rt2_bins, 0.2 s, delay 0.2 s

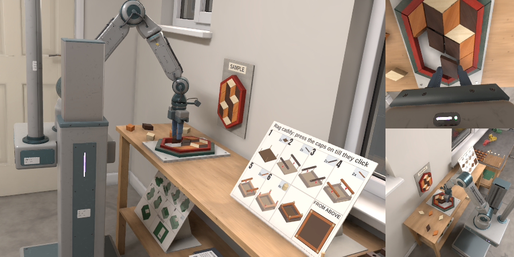R 12 -435 79, 1 0 -100, -100 -9 -1, 38. Base. Camera -1525 225 585, 87 -42 -27, -41 -91 9

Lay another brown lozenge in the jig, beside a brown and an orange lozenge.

0 128 128 128 128 128 128 188 128 128 128
